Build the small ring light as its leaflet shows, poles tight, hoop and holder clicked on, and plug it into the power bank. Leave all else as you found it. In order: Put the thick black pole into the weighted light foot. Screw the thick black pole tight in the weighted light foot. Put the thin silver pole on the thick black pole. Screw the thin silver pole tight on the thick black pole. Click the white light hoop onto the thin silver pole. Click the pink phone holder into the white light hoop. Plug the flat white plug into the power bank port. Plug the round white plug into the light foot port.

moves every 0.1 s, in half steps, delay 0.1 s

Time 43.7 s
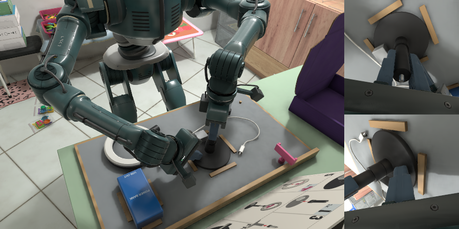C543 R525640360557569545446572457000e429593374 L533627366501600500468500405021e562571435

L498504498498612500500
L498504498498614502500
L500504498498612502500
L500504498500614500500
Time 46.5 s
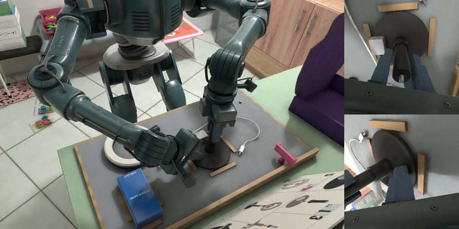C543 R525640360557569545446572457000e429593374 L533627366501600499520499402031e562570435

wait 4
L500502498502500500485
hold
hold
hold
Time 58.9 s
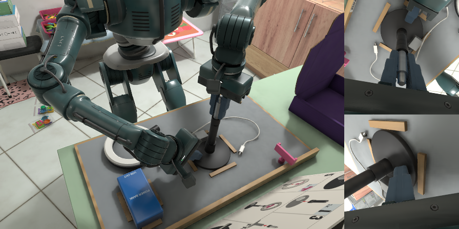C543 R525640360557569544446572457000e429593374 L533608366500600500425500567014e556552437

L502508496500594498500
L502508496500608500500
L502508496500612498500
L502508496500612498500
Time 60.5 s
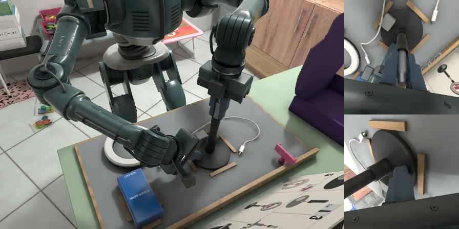C543 R525640360557569544446572457000e429593374 L532608366500600500582500443014e558560436

L500508498498614500500
L500510498498614500500
L500510498500614500500
L502510498500612500500
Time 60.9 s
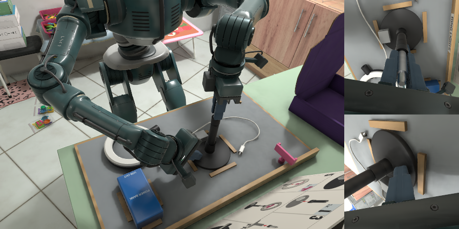C543 R525640360557569544446572457000e429593374 L532608366500600500502500400014e559561436

L502510498500612500500
L502510498500612500500
L502510498500612500500
L502510498500612500500
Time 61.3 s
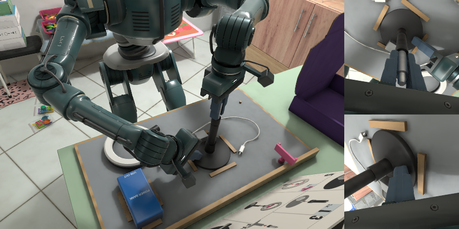C543 R525640360557569544446572457000e429593374 L532608366500600500428500431014e559562435

L502510498500612500500
L502510498500598500500
L502510498500570500500
L502510498500544500500
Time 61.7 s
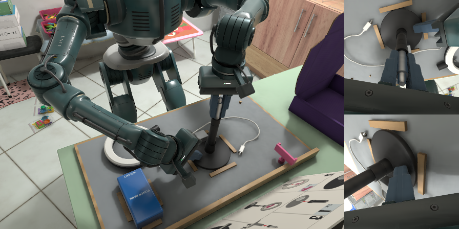C543 R525640360557569544446572457000e429593374 L532608366500600500400500495014e559563435

hold
hold
L502510498500502500500
hold
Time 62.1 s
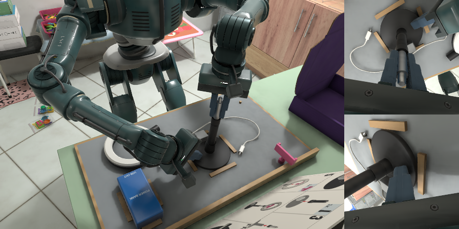C543 R525640360557569544446572457000e429593374 L533608366500600500402500521014e559563435

hold
L502506498500500500510
L502504498500496500500
L502502498500472500500
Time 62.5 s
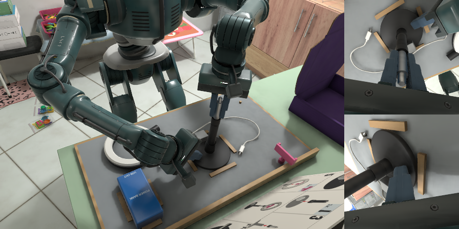C543 R524640360557569544446572457000e429593374 L533608366500600501402500522016e559563435

L500500498500444500500e500488504
L500500498500416500500
L500500498500396500500
L500502498500390502500
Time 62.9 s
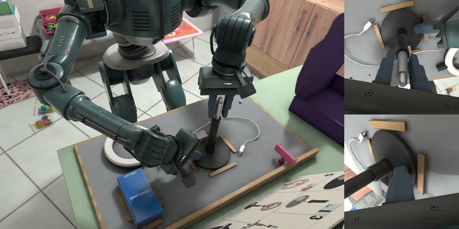C543 R525640360557569544446572457000e429593374 L533609366500600500401500483024e559562436

L500502498500390502500
L500502498500388500500
L500500498500388500500
L500502498500388502500
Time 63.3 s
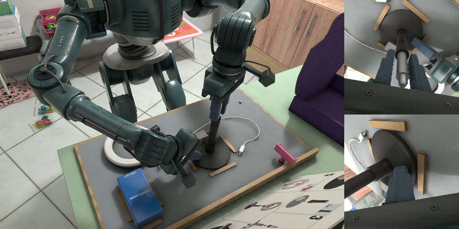C543 R525640360557569544446572457000e429593374 L533609366500600500438500422024e559561436

L500502498500386502500
L500502498500388500500
L500502498500388500500
L500500498500386502500
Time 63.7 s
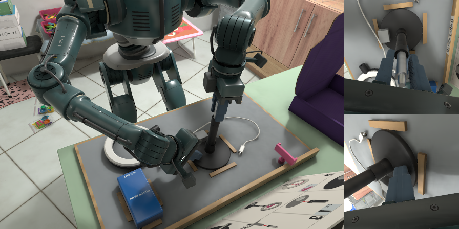C543 R525640360557569544446572457000e429593374 L533609366500600500527500404024e559560436

L502500500500386502500
L502502500500386500500
L500502498500388500500
L500502496500388502500
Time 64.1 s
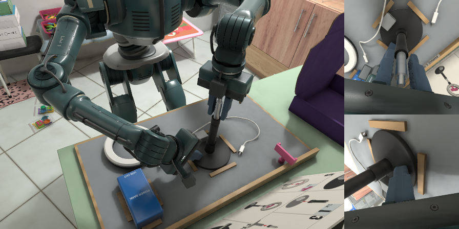C543 R524640360557569544446572457000e429593374 L533609366500600499590500456024e560559436

L502502498500388502500
L502502498500388500500e494486503
L500500498500386500500
L500500498500386502500
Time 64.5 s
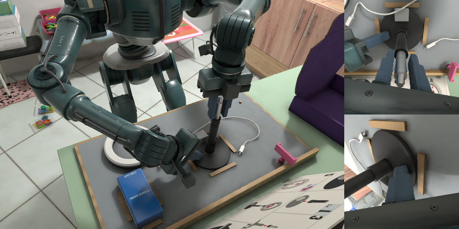C543 R524640360557569544446572457000e429593374 L533609366500600499596500528024e559557437

L500502500500388502500
L500502500502388502500
L500502498502386500500
L500502498500386500500
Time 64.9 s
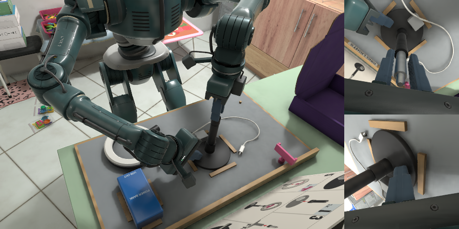C543 R524640360557569544446572457000e429593374 L533609366500600500533500594024e558555437

L502502498500386500500
L502500498500388502500
L500500498500394502500
L500502500500416500500
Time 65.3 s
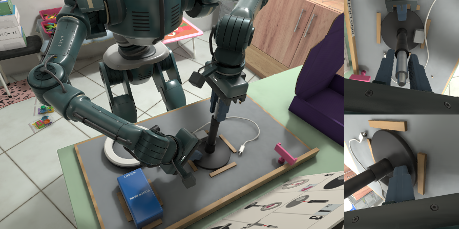C543 R524640360557569544446572457000e429593374 L533609366501600500461500592024e557553437

L500502500500444500500
L500502498500472500500
hold
hold
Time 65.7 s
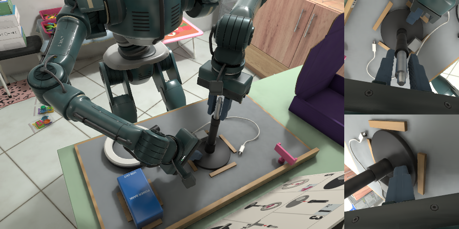C543 R524640360557569544446572457000e429593374 L533608366501600500418500557024e556552437

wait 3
L500502498
hold
hold
L500502498500500502476
hold
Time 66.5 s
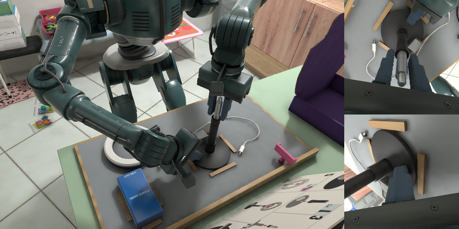C543 R524640360557569544446572457000e429593374 L533609366501600500418501557024e556552437

hold
hold
L500502498502514498500
L502502498500542498500
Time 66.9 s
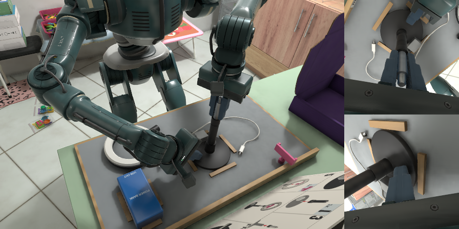C543 R524640360557569544446572457000e429593374 L533609366500600500418500558014e556552437

L502502500500572500500
L502502500500594498500
L502502498500606498500
L502502498500612498500
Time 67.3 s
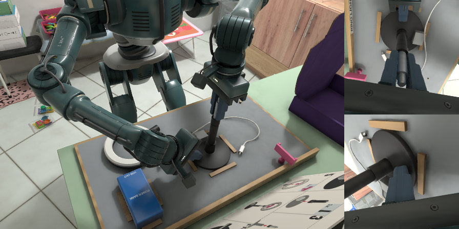C543 R524640360557569545446572457000e429593374 L533609366500600500463500593014e557554437

L502502498500614498500
L502502498500612498500
L502502498498614498500
L502502498498612498500
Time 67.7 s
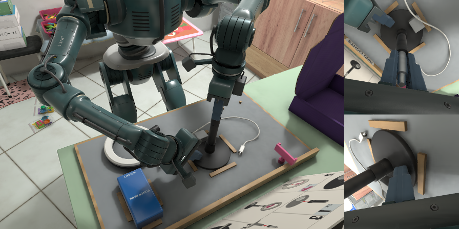C543 R524640360557569545446572457000e429593374 L533609366500600500545500589014e558556436

L502502498498612498500
L502502498498612498500e504500502
L502502498498614498500
L502502498496614498500
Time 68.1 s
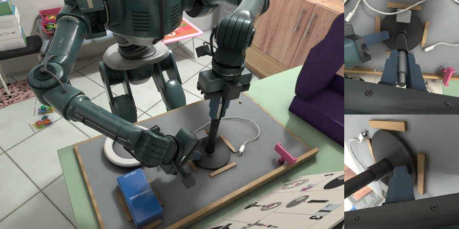C543 R524640360557569545446572457000e429593374 L533609366500600501596500526014e558558436

L502502498496612500500
L502502498498612500500
L502502500498612500500
L502502500498612500500
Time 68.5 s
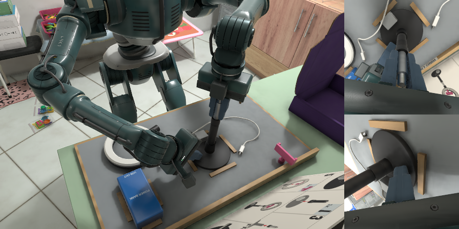C543 R524640360557569545446572457000e429593374 L532609366500600501589500455014e558559436

L502502500498614500500
L502502500498614500500
L502502498498614500500
L502502498498612500500
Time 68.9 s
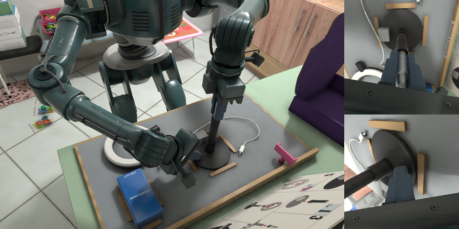C543 R524640360557569545446572457000e429593374 L532609366500600500515500401014e559560436

L502502498500612500500
L502502498500612500500
L502502500500614500500
L502502500500614500500
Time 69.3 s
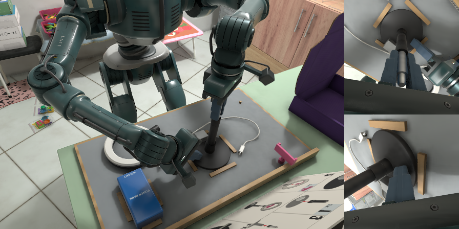C543 R524640360557569544446572457000e429593374 L532609366500600500436500423014e559562435

L502502498500612500500
L502502498500610500500
L502502498500596500500
L502502498500572500500
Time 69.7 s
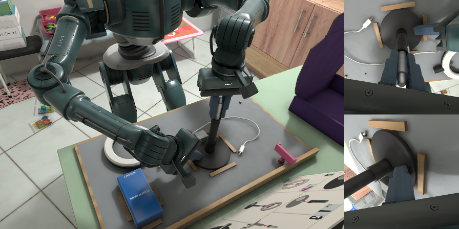C543 R524640360557569544446572457000e429593374 L533609366500600500400500495014e559563435

L502502498500542500500
L502502498500518500500
hold
hold
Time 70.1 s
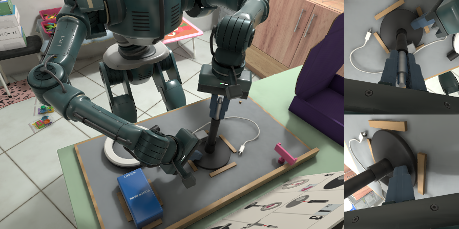C543 R524640360557569544446572457000e429593374 L533609366500600500402500522014e559563435

L502502498500500500510
hold
L500504498500498500500
hold
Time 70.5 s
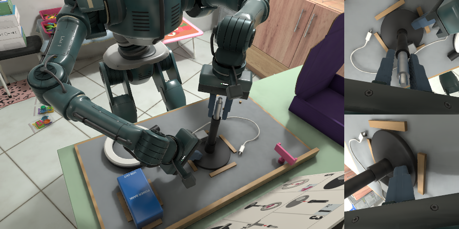C543 R524640360557569545446572457000e429593374 L533609366500600500402500522024e560563435

L500502498500494500500
L500500498500472500500
L500500498500444500500
L500500498500416500500
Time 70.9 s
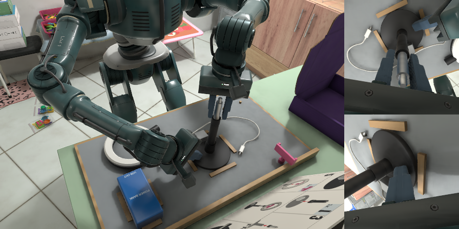C543 R524640360557569545446572457000e429593374 L533609366500600500400500507024e560563435

L500502498500398502500
L500502500500390502500
L500502500502388502500e500490504
L500502498500388500500
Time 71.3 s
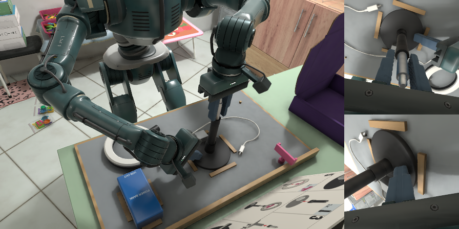C543 R524640360557569545446572457000e429593374 L533609366500600500423500437024e560563436

L500500498500386500500
L500500498500386502500
L500502498500386502500
L500502498500386502500
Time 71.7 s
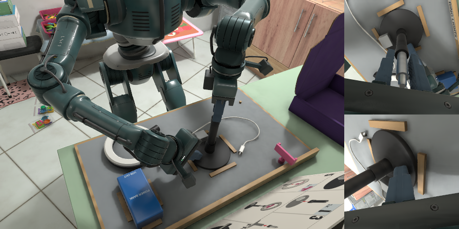C543 R524640360557569544446572457000e429593374 L533609366500600500485500401024e560561436

L502502498500388500500
L502502498500388500500
L500502498500388502500
L500500498500386502500
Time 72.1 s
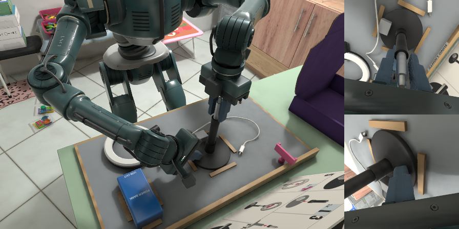C543 R524640360557569545446572457000e429593374 L533609366500600499572500430024e560560436

L502500498500388500500
L500502498500386500500
L500502498500386502500
L500502498500388502500e494486501
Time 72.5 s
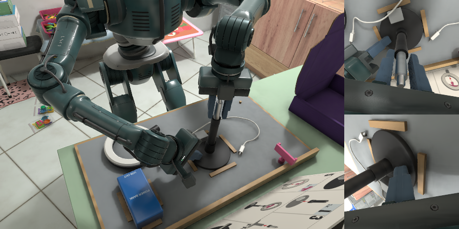C543 R524640360557569545446572457000e429593374 L533609366500600499600500508024e559559436

L502502498502388502500
L500500498500386500500
L500502500500386500500
L500502500500386500500
